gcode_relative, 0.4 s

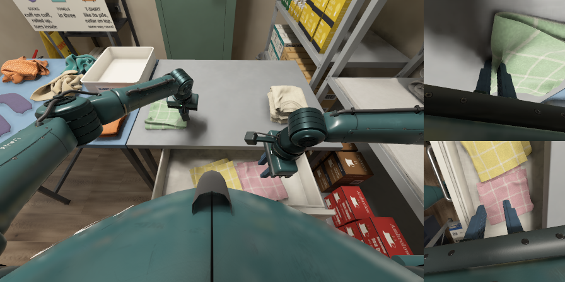R 348 -153 891, 10 14 -98, 99 3 11, 30. L 641 117 838, 33 10 -94, 2 99 11, 11. Base. Head 0 53. Camera 104 0 1346, 61 0 -79, 0 -100 0

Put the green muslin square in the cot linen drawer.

T2 G91 G1 X-9.7 Y-26.6 Z5.4 A1.4 B0.5 C-3.8 S6.3
